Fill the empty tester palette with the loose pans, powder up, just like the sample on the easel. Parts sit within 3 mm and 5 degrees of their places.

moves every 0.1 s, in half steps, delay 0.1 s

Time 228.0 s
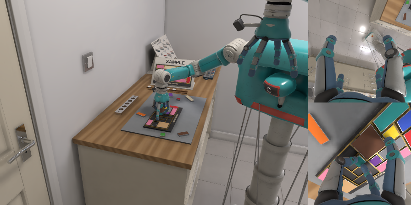C526 R514666562500600501596500472013t500486622i576500622m500512622r424500622e568615610 L576550410500600500431500572126t500573623i573500623m500427623r427500623e643523406

hold
R502498501
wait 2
Rt500504498i505500498m500495497r495500497
Rt500499500i512500494m500501500r488500493
Rt500497501i515500491m500506501r485500491
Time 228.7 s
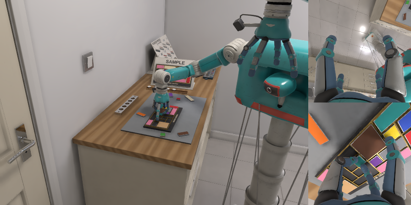C526 R514666562500600501596500472013t500486622i577500621m500512622r423500621e568615610 L576550410500600500431500572126t500573623i573500623m500427623r427500623e643523406

Rt500496501i512500492r488500492
Ri509500493r491500493
R500496500i507500494r493500495
R502488501
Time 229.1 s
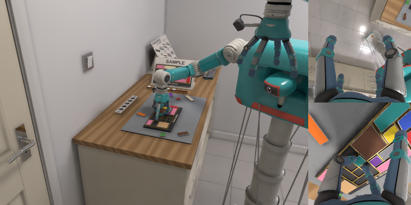C526 R514666562500600501596500472022t500482623i592500612m500517623r409500612e568615610 L576550410500600500431500572126t500573623i573500623m500427623r427500623e643523406

R503478502t500496500m500505500
R509472512499498502500
R519474525500492500500
R534484544500486500500e541484532
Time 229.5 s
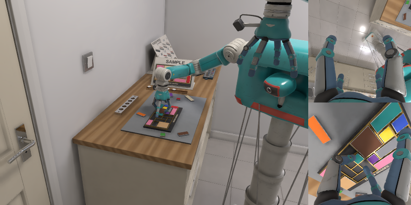C526 R515662564500600501596500474029t500478623i596500608m500521623r404500609e569614611 L576550410500600500431500572126t500573623i573500623m500427623r427500623e643523406

R546492562500482500500e562482541
R557498576500478500500e581474546
R563498585500476500500e591466546
R565498589500474500500
